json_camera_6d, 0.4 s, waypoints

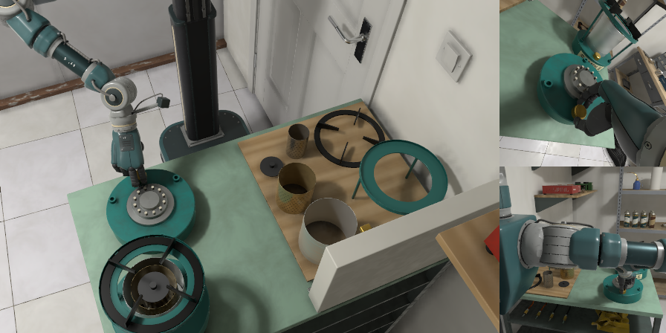R -285 18 1336, -3 54 84, 16 83 -53, 25, tips 15 27 124, 24 67 125, 6 67 125, -10 43 56, -22 42 51. Base. Camera 1212, 3 -55 -84
{"arm": {"position": [-0.285, 0.018, 1.336], "rotation": [0.986, -0.119, 0.113, 0.161, 0.831, -0.533], "gripper": 0.025, "thumb": [0.015, 0.027, 0.124], "index": [0.024, 0.067, 0.125], "middle": [0.006, 0.067, 0.125], "ring": [-0.010, 0.043, 0.056], "little": [-0.022, 0.042, 0.051]}, "base": [0.000, 0.000, 0.000]}

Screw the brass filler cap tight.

{"arm": {"position": [-0.284, 0.019, 1.335], "rotation": [0.786, 0.532, -0.316, -0.618, 0.647, -0.447], "gripper": 0.010, "thumb": [0.017, 0.042, 0.120], "index": [0.023, 0.059, 0.123], "middle": [0.006, 0.061, 0.123], "ring": [-0.011, 0.043, 0.055], "little": [-0.022, 0.042, 0.051]}, "base": [0.000, 0.000, 0.000]}
